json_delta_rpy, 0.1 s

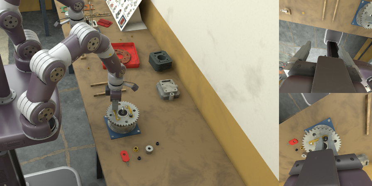R 401 -22 119, 0 0 -100, 25 97 0, 18. L 285 221 311, 1 1 -100, -1 -100 -1, 94. Base. Camera 88 -1007 1199, 29 66 -69, 94 -32 9

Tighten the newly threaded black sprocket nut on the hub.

{"right": {"position": {"x": -0.1, "y": -0.1, "z": -3.2}, "rotation": {"roll": 0.0, "pitch": 0.2, "yaw": 0.7}}, "left": {"position": {"x": -0.4, "y": 0.1, "z": 0.1}}}
